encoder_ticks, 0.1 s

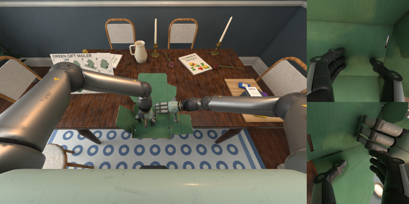R joints 68 44 -113 93 -5 12 29, 531 -40 830, 20 80 -57, -36 60 71, 59, tips 0 -39 145, 23 35 146, 0 38 147, -23 38 147. L joints 81 12 -117 89 -63 -9 75, 467 50 782, 0 3 -100, 3 100 3, 61, tips 0 39 145, 23 -40 146, 0 -39 147, -23 -38 147. Torso joints 780. Base. Head 0 55. Camera 124 0 1499, 57 0 -82, 0 -100 0
2825,2545,763,3106,1990,2187,2377,59,0,-39,145,23,35,146,0,38,147,-23,38,147,2969,2186,721,3059,1334,1949,2904,61,0,39,145,23,-40,146,0,-39,147,-23,-38,147,780,0,0,2048,2049,2674

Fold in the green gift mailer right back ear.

2825,2548,762,3112,1990,2181,2374,59,0,-38,145,23,39,147,0,39,146,-23,38,147,2961,2161,712,3031,1321,1952,2910,65,0,40,145,23,-42,148,0,-42,148,-23,-46,147,779,0,0,2048,2049,2673
